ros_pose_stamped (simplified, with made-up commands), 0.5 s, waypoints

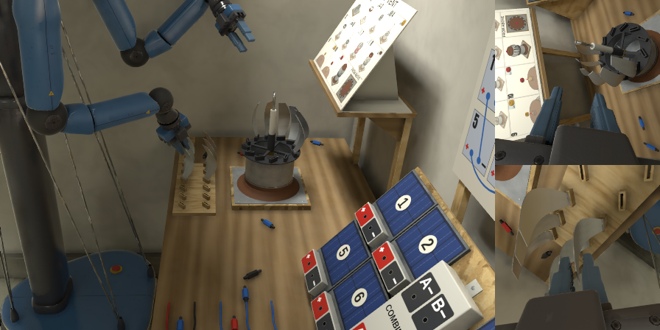R 365 26 140, 24 39 -89, -69 -57 -44, 15. L 567 158 449, 52 -63 -59, -48 36 -80, 38. Base. Camera 451 -1423 893, 8 87 -49, 100 -6 4
right_pose: {position: {x: 0.3654, y: 0.0261, z: 0.1403}, orientation: {x: -0.886, y: 0.398, z: -0.032, w: 0.234}}
right_gripper: {position: 0.0151}
left_pose: {position: {x: 0.5668, y: 0.1577, z: 0.4487}, orientation: {x: -0.358, y: 0.815, z: -0.438, w: 0.124}}
left_gripper: {position: 0.0376}
base: {forward: 0.0000, left: 0.0000, turn_left: 0.000}

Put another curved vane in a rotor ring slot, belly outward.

right_pose: {position: {x: 0.3655, y: 0.0259, z: 0.1417}, orientation: {x: -0.886, y: 0.398, z: -0.032, w: 0.235}}
right_gripper: {position: 0.0001}
left_pose: {position: {x: 0.5670, y: 0.1578, z: 0.4486}, orientation: {x: -0.358, y: 0.815, z: -0.438, w: 0.124}}
base: {forward: -0.0001, left: 0.0000, turn_left: 0.000}
